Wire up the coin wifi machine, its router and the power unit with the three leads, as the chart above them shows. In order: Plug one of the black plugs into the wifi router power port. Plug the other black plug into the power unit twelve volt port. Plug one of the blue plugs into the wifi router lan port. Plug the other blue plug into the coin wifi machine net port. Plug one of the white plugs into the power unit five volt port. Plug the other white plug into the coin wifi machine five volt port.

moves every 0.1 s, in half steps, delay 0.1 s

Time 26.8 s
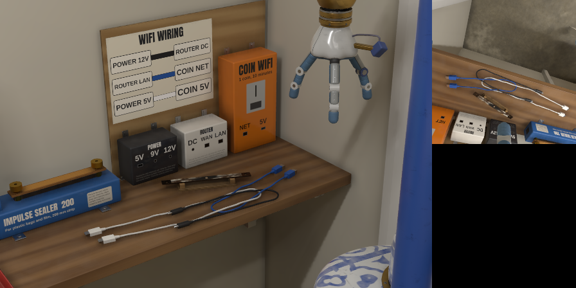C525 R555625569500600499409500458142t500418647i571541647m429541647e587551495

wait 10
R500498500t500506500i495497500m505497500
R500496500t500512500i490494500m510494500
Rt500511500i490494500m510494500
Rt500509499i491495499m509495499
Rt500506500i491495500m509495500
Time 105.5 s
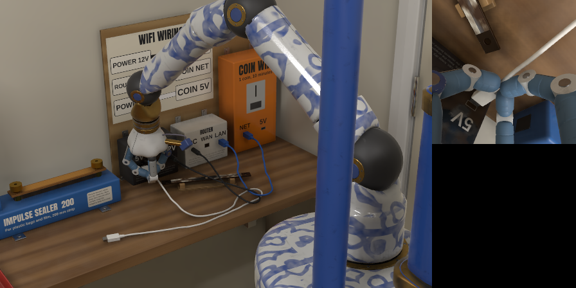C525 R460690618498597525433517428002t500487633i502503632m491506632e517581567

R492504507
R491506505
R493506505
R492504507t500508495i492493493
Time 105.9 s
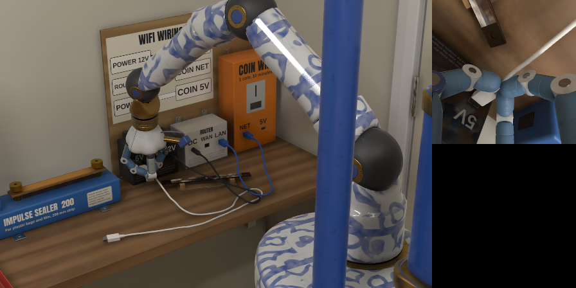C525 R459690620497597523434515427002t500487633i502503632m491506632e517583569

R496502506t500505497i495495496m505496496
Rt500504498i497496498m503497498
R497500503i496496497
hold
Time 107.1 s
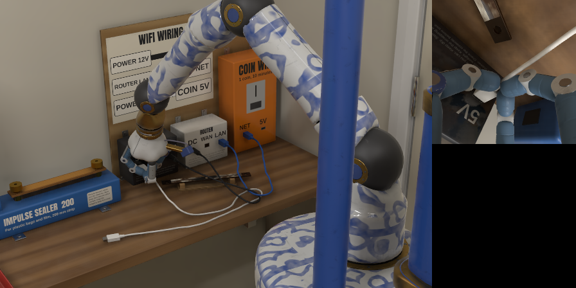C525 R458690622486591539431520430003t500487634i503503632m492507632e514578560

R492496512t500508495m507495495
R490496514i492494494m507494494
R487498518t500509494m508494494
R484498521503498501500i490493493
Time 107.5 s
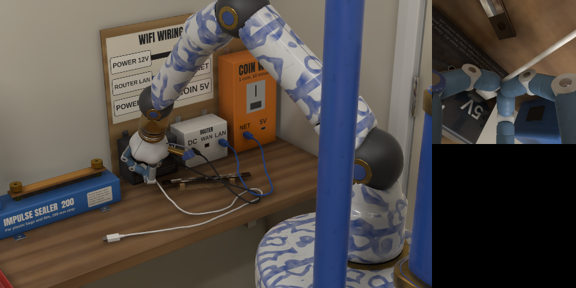C525 R457690622483588544430521431003t500487634i503503631m492507632e513578557

R483498522t500510493i490493492m508493493
R497502503500500500500i489492492m509492493
R496500501t500511493i488492491m510492492
R497502503
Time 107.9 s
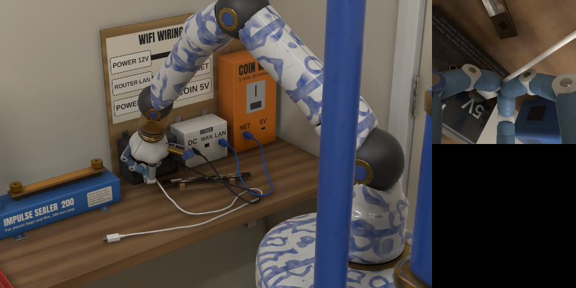C525 R457690622483588545430521431002t500487633i503503631m493507631e512578556

R498500505501498502500t500512492i487492490m511492491
R496500506
hold
hold
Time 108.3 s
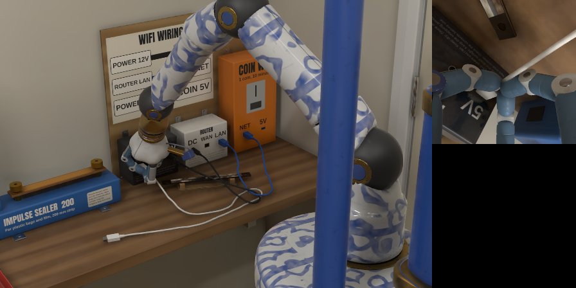C525 R457690622483588544431521431002t500487633i503503631m493506631e512578556

R498498501
R500496496
R502498495
Ri487492489
Rm512492490
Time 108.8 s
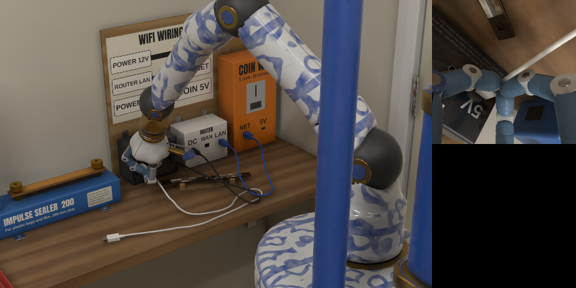C525 R457690622482588544431521431001t500487634i503503632m492506632e513577556

R501498497
hold
Rt500510493i490493491m510494492
R500498500t500503496i500499497m502498497
Rt500496499i510505500m494503500
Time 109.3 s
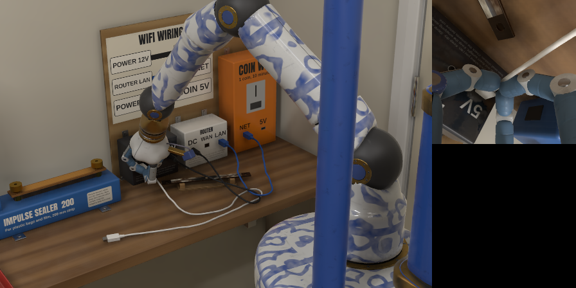C525 R457690622482588544431521431001t500487634i503502632m492505632e513577556

R501496497t500494499i513507501m492504501
R502494495t500495500i515507502
R504490494t500497500i511505502
R505486492i504502501
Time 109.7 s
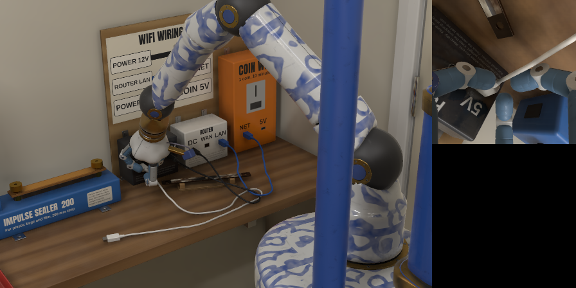C525 R458689621482588544431521431020t500482633i515509632m485509632e513577555

R507480489i499500500
R506476487i498499500
R504476488
R503482492t500501500
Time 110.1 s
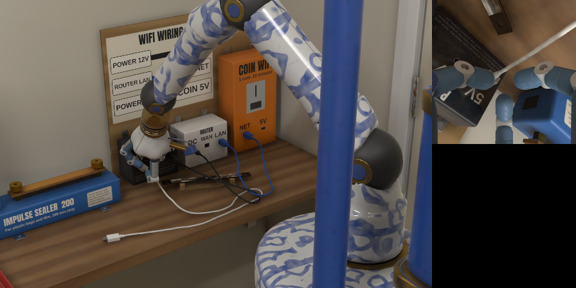C525 R459685619482588545431521431022t500481633i516510633m484509633e515574553

hold
hold
hold
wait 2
R504484483t500496500i503501500m497502500
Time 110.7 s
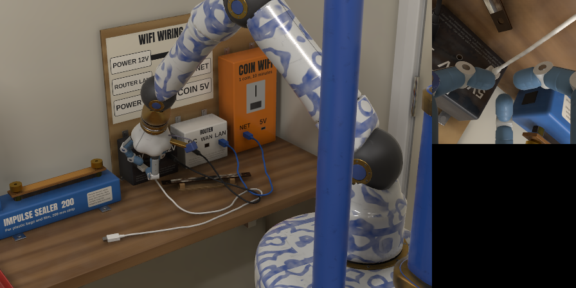C525 R459683618482588544431521431021t500482633i516509633m484509633e516572553

R508470465500496500500i504502500m496502500
R512456442495482498500t500496500
R512450425489464493500
R508448414483450489500
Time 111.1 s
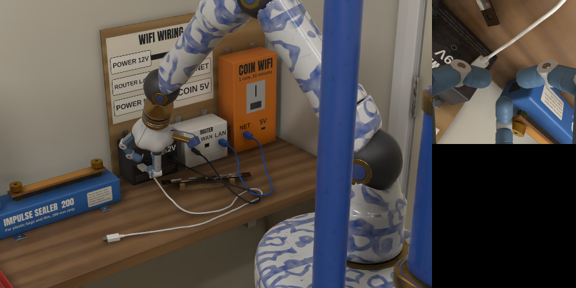C525 R460677609480589541437520425029t500478633i519511633m481511633e521567549

R498454405480440486500
R478468402479438484500
R459486402480436482500
R444506404481436479500
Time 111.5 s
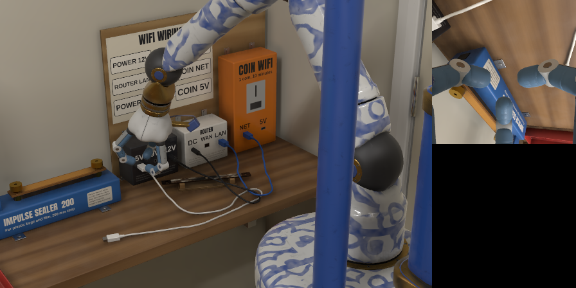C525 R458669589476595520474513404030t500477633i520511633m480511633e535561551

R440524409483438479500
R450542425487446482500
R462554444491456486500
R475548462494468489500
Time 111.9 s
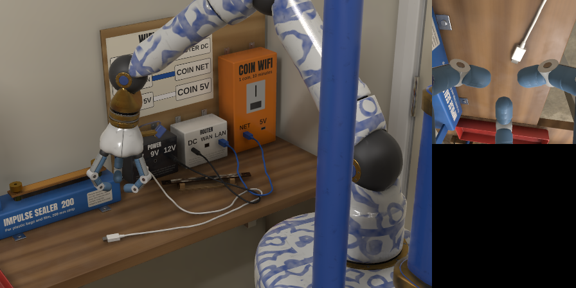C525 R447675572486599501516504401030t500477633i520511633m480511633e527568559

R485534478497480493500
R494516489
hold
hold
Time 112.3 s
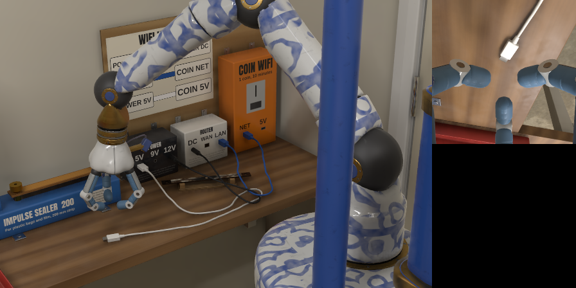C525 R445681568490599498528501404030t500477633i520511633m480511633e520575562

hold
R506512498498498501500
R514526497
R520544497
R524554495500498500500
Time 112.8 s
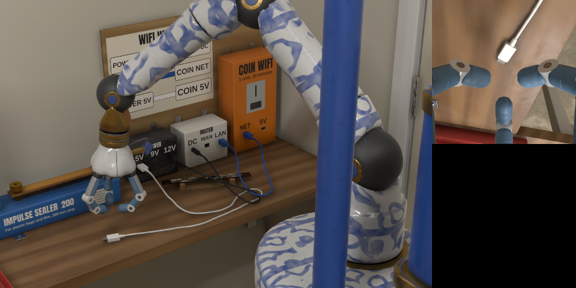C525 R446683567490599497529500404030t500477633i520511633m480511633e520575563

R519558495
R514554497500498500500
R507540497
R503526501
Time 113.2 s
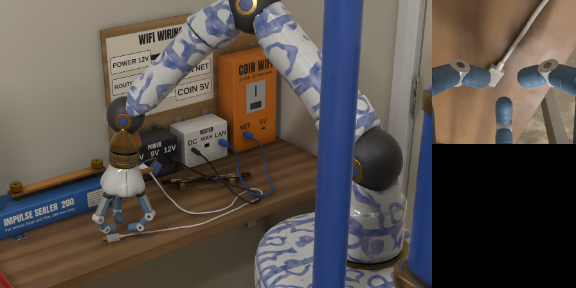C525 R450695566490599497530500405030t500477633i520511633m480511633e518579564

R501512502
R500504500
hold
hold
hold
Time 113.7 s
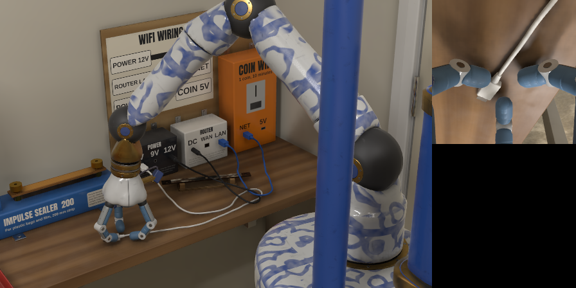C525 R450698566490599497530500405030t500477633i520511633m480511633e516580565

hold
hold
R499500498
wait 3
R501502502
R501506504
R504510505
